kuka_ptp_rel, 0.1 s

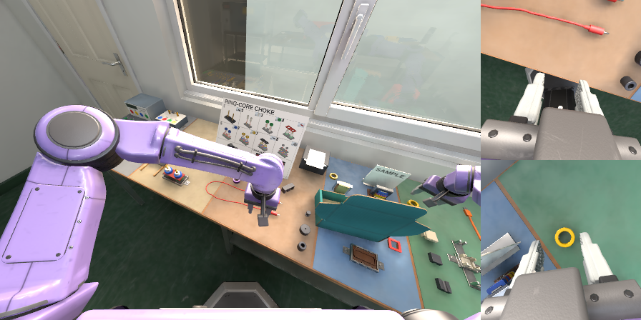R joints 147 89 20 72 61 68 -161, 457 -730 826, 26 -31 -91, -77 -64 0, 52. L joints 119 5 67 105 -43 -77 93, 371 -63 884, 0 0 -100, -28 -96 0, 45. Torso joints 674. Base. Head 0 47. Camera 130 -1 1390, 68 0 -73, 0 -100 0

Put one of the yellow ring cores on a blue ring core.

R: PTP_REL {A1 -0.58, A2 -0.59, A3 -0.32, A4 -0.21, A5 0.85, A6 -0.54, A7 -0.18}
